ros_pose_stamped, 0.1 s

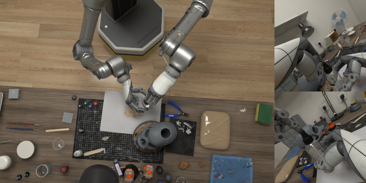R 631 -431 90, 83 43 -34, 46 -89 -1, 41, tips 14 22 134, 24 79 135, 5 80 136, -11 47 60. L 630 -428 193, 11 -51 -85, -16 84 -52, 0, tips 22 -48 87, 18 -57 136, 6 -47 80, -11 -43 72. Camera 703 -558 1111, -14 12 -98, 66 75 0
right_pose: {position: {x: 0.6308, y: -0.4307, z: 0.0895}, orientation: {x: -0.797, y: -0.191, z: -0.556, w: 0.137}}
right_gripper: {position: 0.0412}
right_thumb: {thumb_x: 0.0139, thumb_y: 0.0222, thumb_z: 0.1338}
right_index: {index_x: 0.0240, index_y: 0.0793, index_z: 0.1353}
right_middle: {middle_x: 0.0052, middle_y: 0.0799, middle_z: 0.1356}
right_ring: {ring_x: -0.0109, ring_y: 0.0469, ring_z: 0.0604}
left_pose: {position: {x: 0.6302, y: -0.4278, z: 0.1927}, orientation: {x: -0.094, y: 0.958, z: -0.271, w: 0.029}}
left_gripper: {position: 0.0000}
left_thumb: {thumb_x: 0.0225, thumb_y: -0.0477, thumb_z: 0.0867}
left_index: {index_x: 0.0178, index_y: -0.0565, index_z: 0.1357}
left_middle: {middle_x: 0.0062, middle_y: -0.0469, middle_z: 0.0804}
left_ring: {ring_x: -0.0107, ring_y: -0.0432, ring_z: 0.0716}

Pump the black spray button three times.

right_pose: {position: {x: 0.6297, y: -0.4308, z: 0.0933}, orientation: {x: -0.796, y: -0.194, z: -0.558, w: 0.133}}
right_gripper: {position: 0.0263}
right_thumb: {thumb_x: 0.0179, thumb_y: 0.0630, thumb_z: 0.1189}
right_index: {index_x: 0.0230, index_y: 0.0576, index_z: 0.1293}
right_middle: {middle_x: 0.0058, middle_y: 0.0588, middle_z: 0.1280}
right_ring: {ring_x: -0.0109, ring_y: 0.0470, ring_z: 0.0604}
left_pose: {position: {x: 0.6303, y: -0.4278, z: 0.2055}, orientation: {x: -0.094, y: 0.959, z: -0.266, w: 0.029}}
left_thumb: {thumb_x: 0.0228, thumb_y: -0.0477, thumb_z: 0.0868}
left_index: {index_x: 0.0187, index_y: -0.0519, index_z: 0.1348}
left_middle: {middle_x: 0.0062, middle_y: -0.0469, middle_z: 0.0803}
left_ring: {ring_x: -0.0109, ring_y: -0.0432, ring_z: 0.0713}
